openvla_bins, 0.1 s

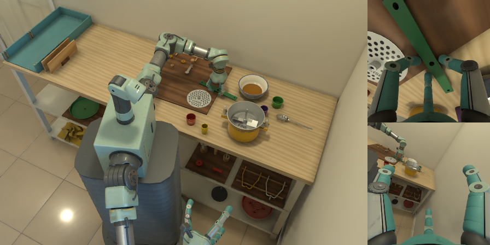R 92 291 1075, 48 -63 62, 88 39 -28, 142, tips 0 -82 147, 71 41 147, -71 41 147. L 190 -183 1926, 1 62 78, 55 -66 51, 41, tips 0 32 147, 22 -14 145, -22 -15 145. Base. Camera 1421, -2 -62 -78

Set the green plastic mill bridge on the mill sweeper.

128 128 128 128 128 128 255 128 128 128 128 128 128 128 128 128 128 128 128 128 128 128 86 128 128 128 128 128 128 127 129 128 128 128 128
